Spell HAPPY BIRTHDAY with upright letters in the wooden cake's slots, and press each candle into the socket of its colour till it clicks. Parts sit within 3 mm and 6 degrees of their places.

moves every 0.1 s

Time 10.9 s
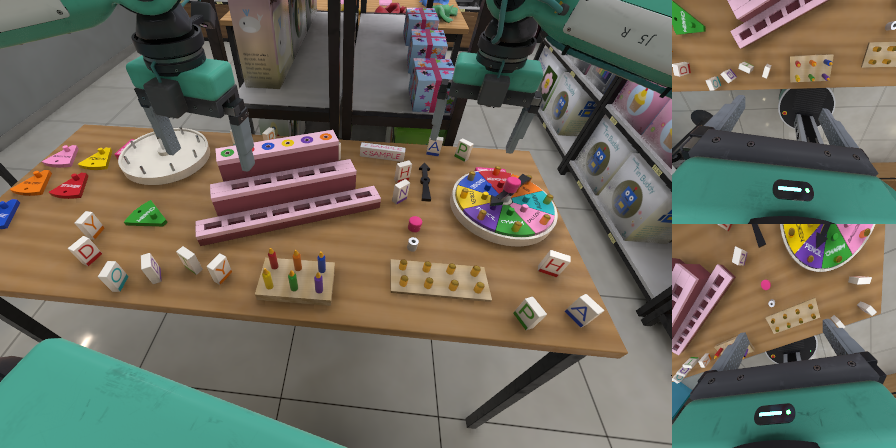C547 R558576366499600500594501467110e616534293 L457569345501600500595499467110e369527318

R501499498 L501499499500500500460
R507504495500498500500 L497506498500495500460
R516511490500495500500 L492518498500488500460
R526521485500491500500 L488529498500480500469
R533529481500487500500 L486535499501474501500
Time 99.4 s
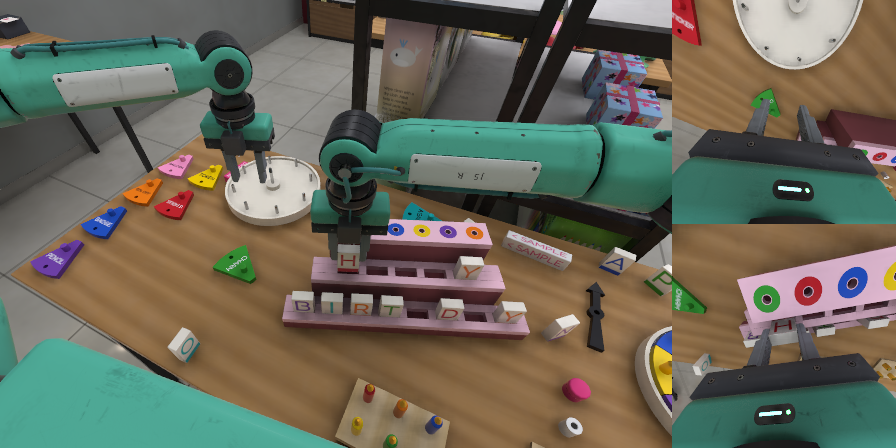C547 R506611334500600500600500492037e595550307 L461603374500600500600500492042e379541331

R501499499
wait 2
R501500499
R502501500
R502502500500501500500
R501503499
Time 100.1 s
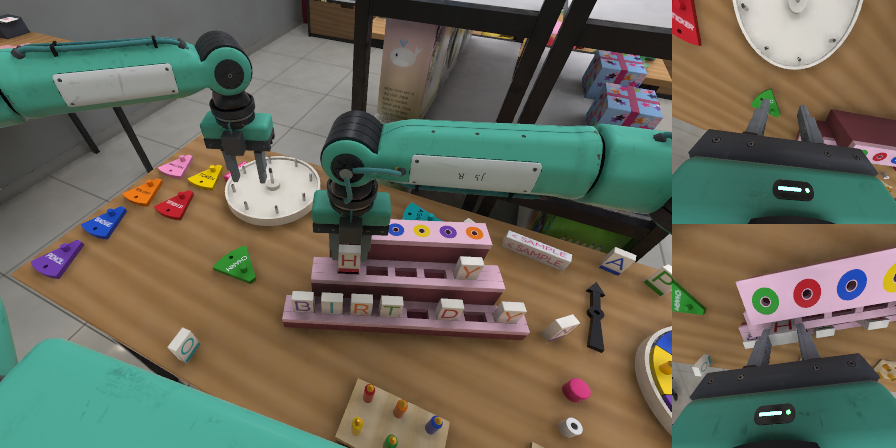C547 R507612334500600500600500491037e595550306 L461603374500600500600500492042e379541331

R500505498
R500507498
R501508499
R501508499
hold
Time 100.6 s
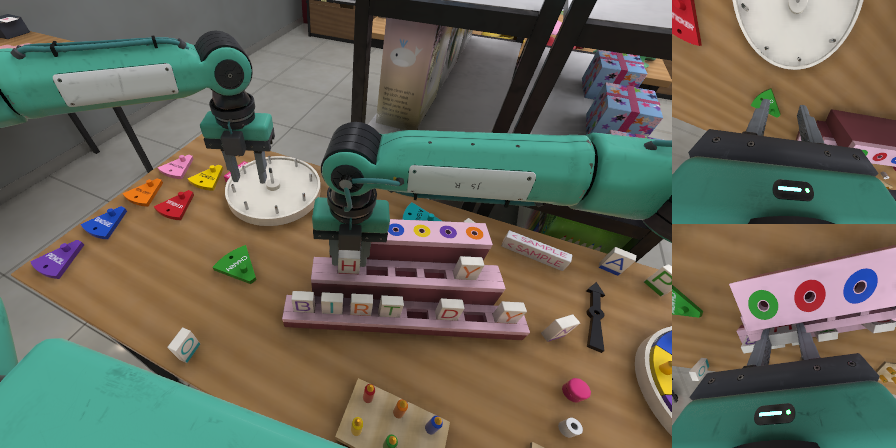C547 R507616334500600500600500491037e595552307 L461603374500600500600500492042e379541331

hold
hold
R501500499500500500510
R501500499500500500505
hold
hold
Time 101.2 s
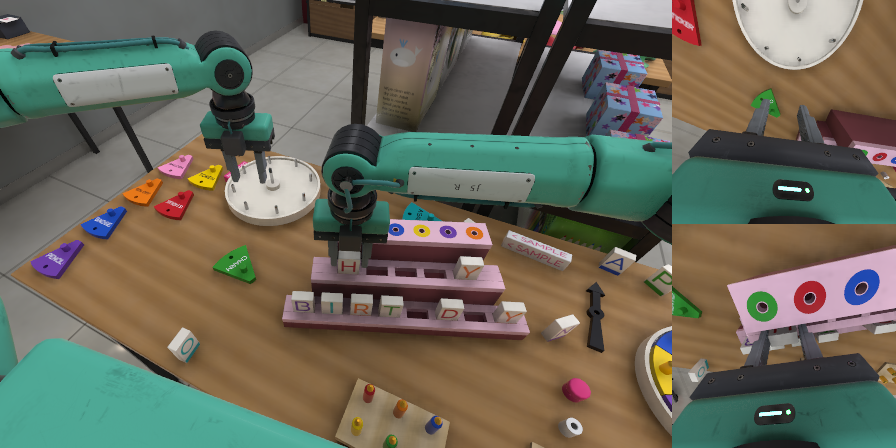C547 R507616334500600500600500491042e595553307 L461603374500600500600500492042e379541331

R500493498
R500481498
R506474499
R516473501500501500500
R529477503500503500500
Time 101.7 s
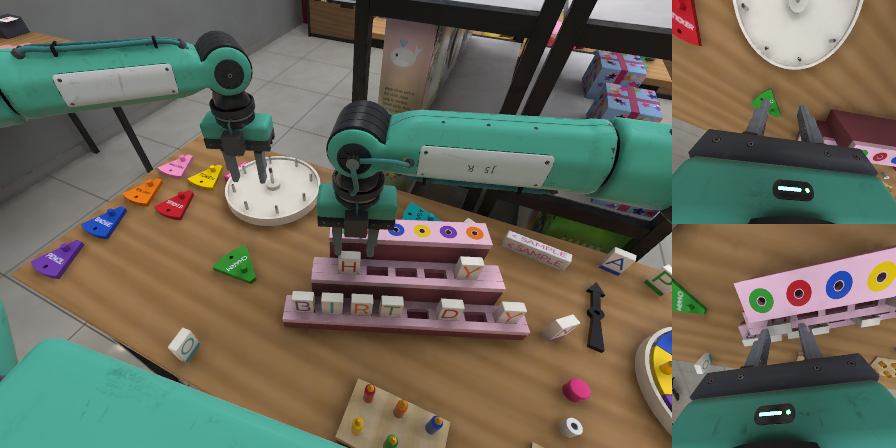C547 R509608334500600500600500491042e598548305 L461603374500600500600500492042e379541331

R542483504500505500500e534490484
R551489504500506500500e539493480
R554493504500506500500e540496477
R554496505500506500500
R554499505500506499500
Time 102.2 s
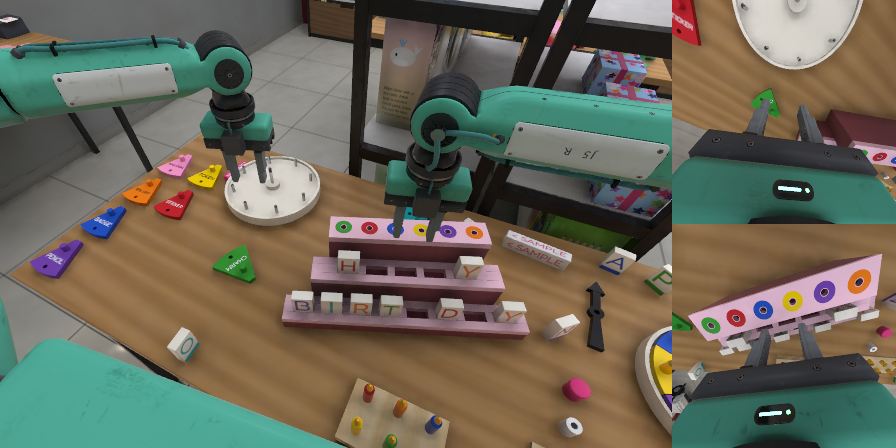C547 R536601337499600500598501480042e618544293 L461603374500600500600500492042e378541331

R554501505500506499500
R554502505500506500500
R554502505500507500500
R553503505500506500500
R553504505500506500500
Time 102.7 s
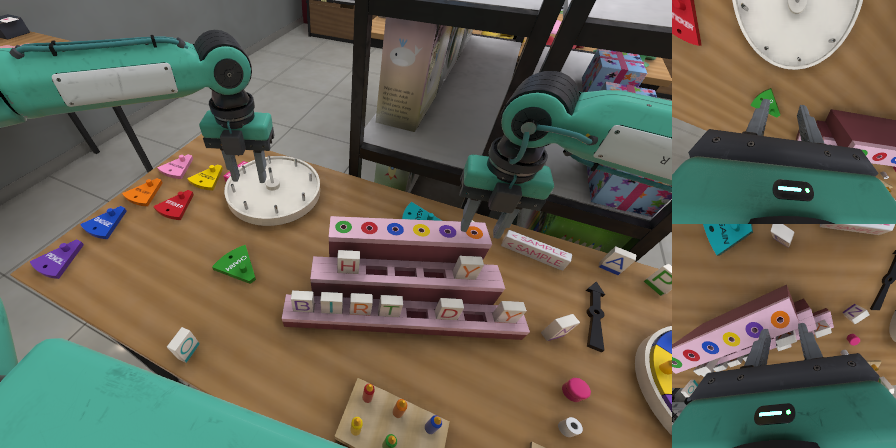C547 R565602340500600500595500469042e635547278 L461603374500600500600500492042e378541331

R553505505500506499500
R554506505500506499500e518502477
R554506505500506500500
R553507505500506500500
R553509505500506500500
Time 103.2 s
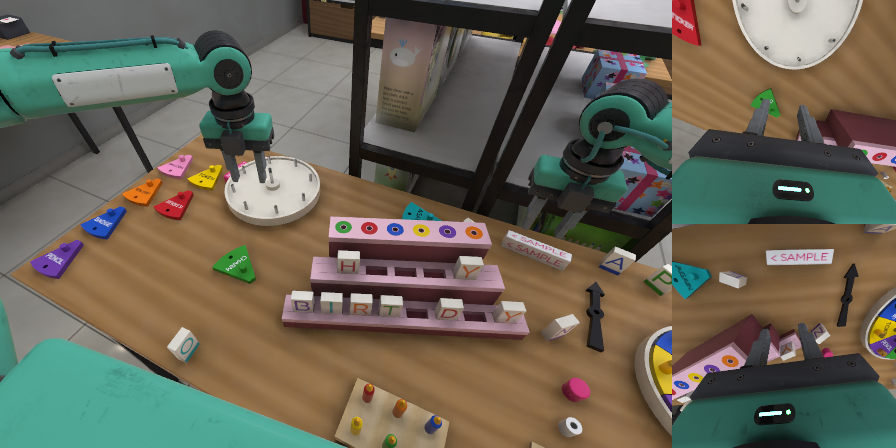C547 R594606343499600500591500458042e645549265 L461603374500600500600500492042e378541331

R553509505500506499500
R552509505501506499500
R551510505501506500500
R552512505500507500500e505503490
R551514505500506499500
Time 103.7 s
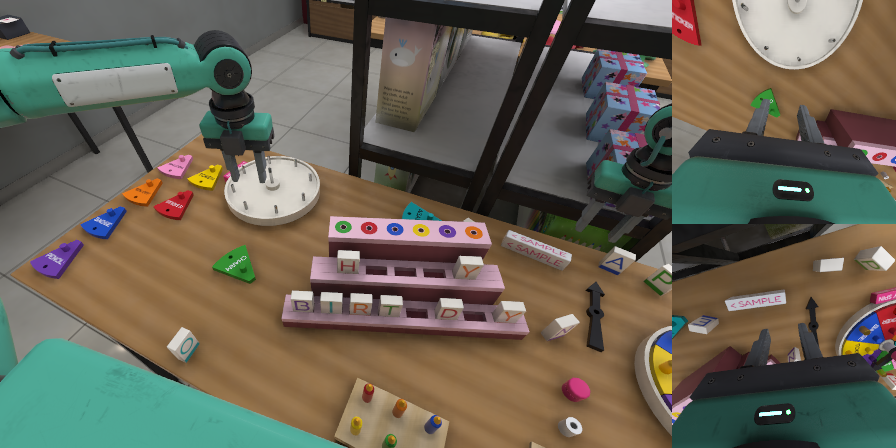C547 R622612345499600500585501447042e649552256 L461602374500600500600500492042e378541331

R550515505500506499500
R547518504500506499500
R543521504501505500500
R533521503501503500500
R519518501
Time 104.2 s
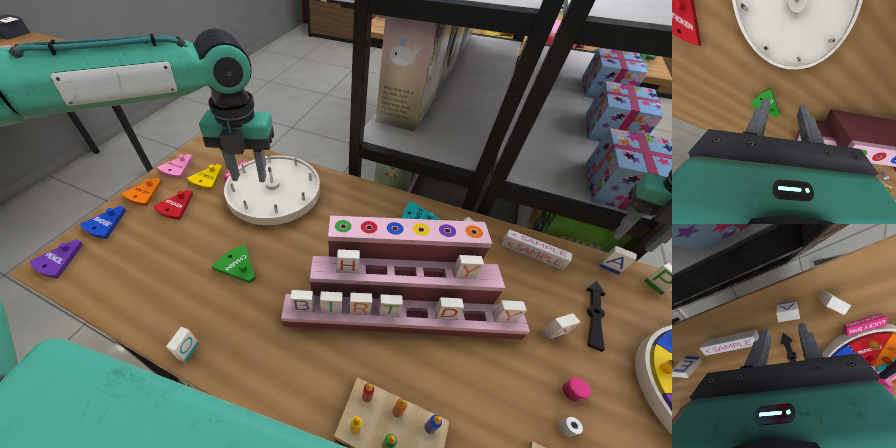C547 R646622348499600500580501440042e650557255 L461602374500600500600500492042e378541331

R508514500500501499500
R502509500
R499506499
R499503499
hold
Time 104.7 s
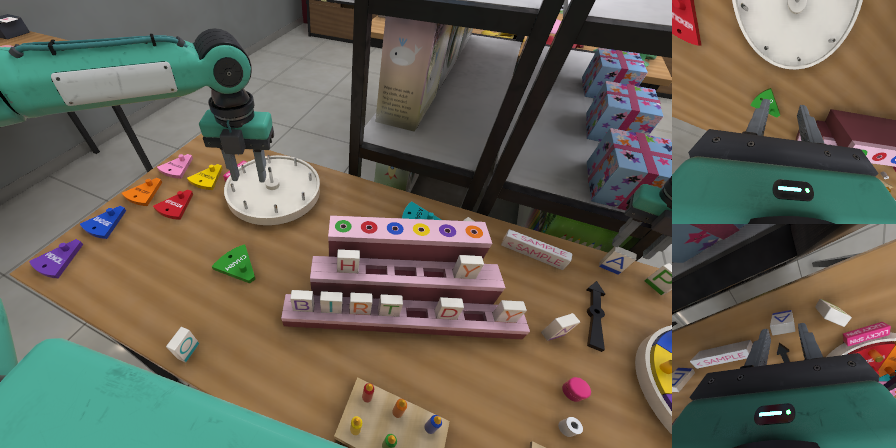C547 R649628348500600500579500439042e650559255 L461602374500600500600500492042e378541331

hold
R499499499
hold
R499499499
R498499500
hold
R499499499
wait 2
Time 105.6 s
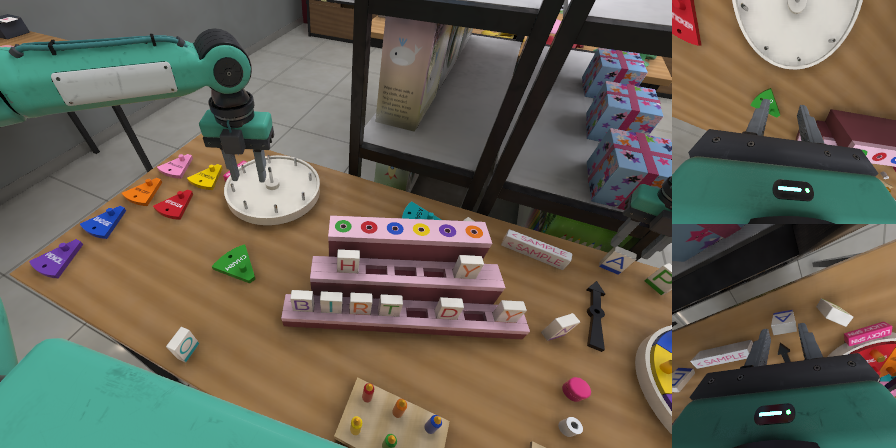C547 R648628348500600500579500439042e650559256 L461602374500600500600500492042e378541331

R499503499500500500512
R499507499
R499510499
R499511499
R499511498
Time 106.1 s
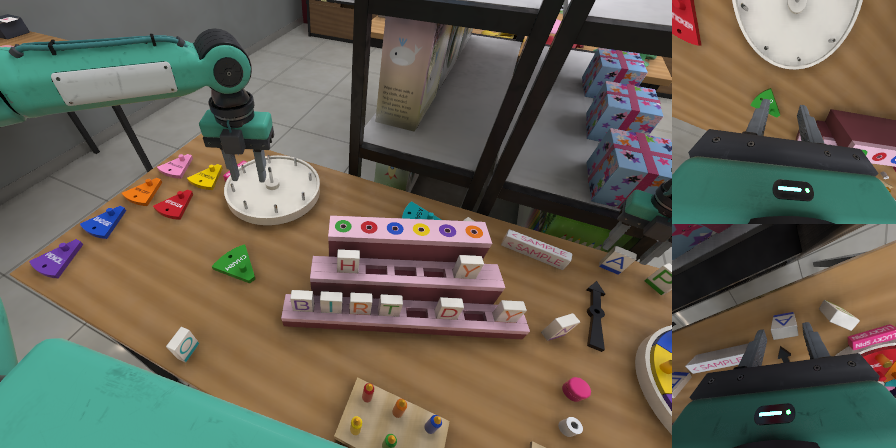C547 R648632348500600500579500439054e649561256 L461602374500600500600500492042e378541331

R500509498
R500504499
hold
hold
hold
R500499499500500500474
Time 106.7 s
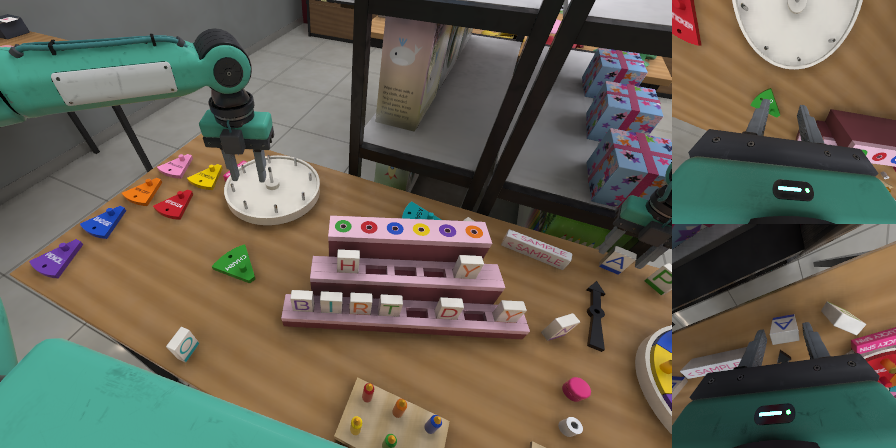C547 R648635348500600500579500439054e649562256 L461602374500600500600500492042e378541331

hold
hold
hold
R499492499
R498479499
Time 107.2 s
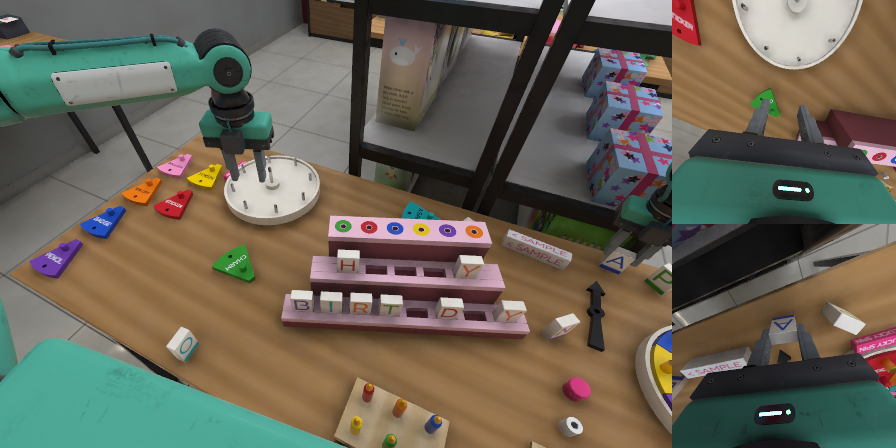C547 R648634348500600499579500439037e649562256 L461602374500600500600500492042e378541331

R492466498501498500500
R481457497500495500500
R470455495500494500500e500481501
R461460494500494500500e499481502 Le503496502
R455466493500493500500
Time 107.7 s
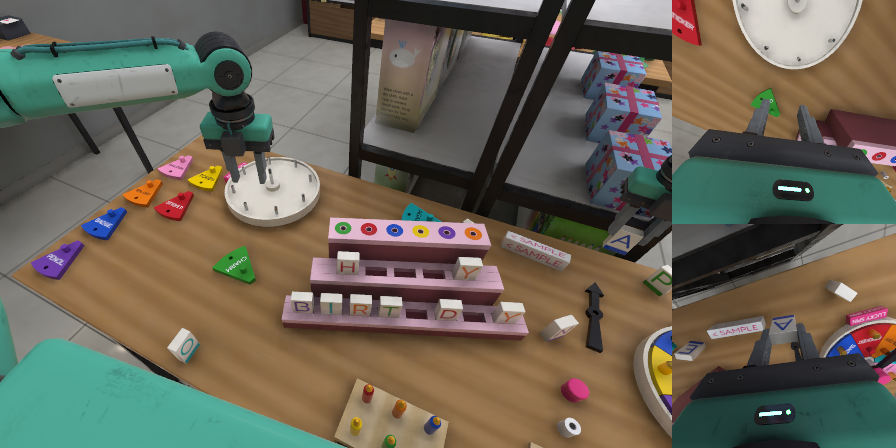C547 R636614347500600501584500446037e650553254 L461603374500600500600500492042e378541331

R452472493499493501500
R449474493500494501500
R448478492500494500500
R448480492500493500500
R447483492500493501500
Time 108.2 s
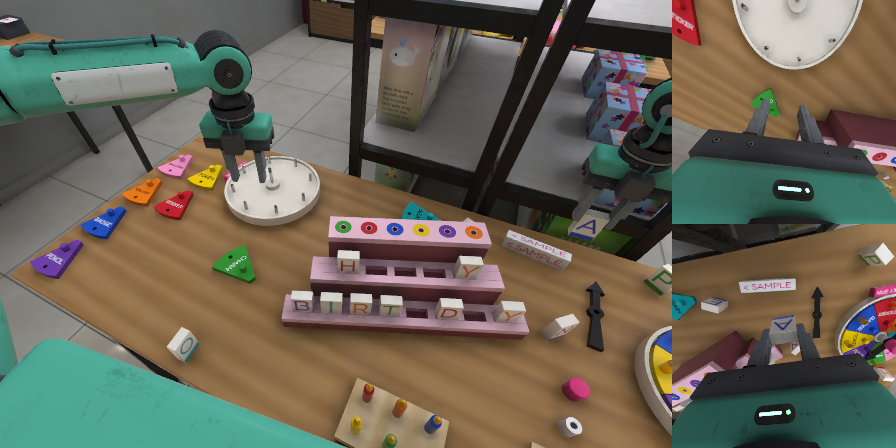C547 R611602344501600500590500455037e648548259 L461603374500600500600500492042e378540331

R446484492500493501500e488490519
R446485492500494500500e486489521
R445487492499494500500e483492525
R446489492499493501500e481493526 Le501504502
R446491492500493501500
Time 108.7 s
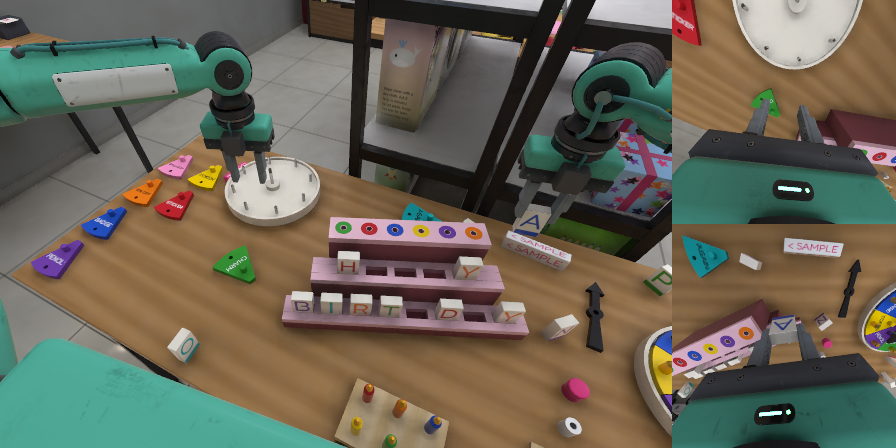C547 R579594340500600500595500468037e640543271 L461603374500600500600500492042e378541331

R446492491500494500500
R445493491500494500500
R445495492500493501500
R445497491500493501500
R445499491500494500500e467496528
